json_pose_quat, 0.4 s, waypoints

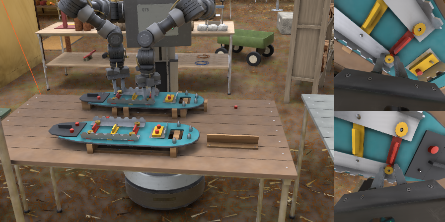R 368 -204 73, 0 0 -100, 35 -94 0, 27. L 483 -47 72, 0 0 -100, -34 94 0, 27. Base. Camera 2114 62 734, -91 -1 -41, 0 100 -3
{"right": {"position": [0.368, -0.204, 0.073], "rotation": [0.001, 0.984, 0.176, 0.001], "gripper": 0.027}, "left": {"position": [0.483, -0.047, 0.072], "rotation": [0.002, 0.174, -0.985, -0.002], "gripper": 0.027}, "base": [0.000, 0.000, 0.000]}

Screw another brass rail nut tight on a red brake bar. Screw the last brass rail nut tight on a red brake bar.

{"right": {"position": [0.368, -0.203, 0.094], "rotation": [0.000, 0.912, 0.410, 0.001]}, "left": {"position": [0.483, -0.047, 0.093], "rotation": [0.002, 0.410, -0.912, -0.001]}}
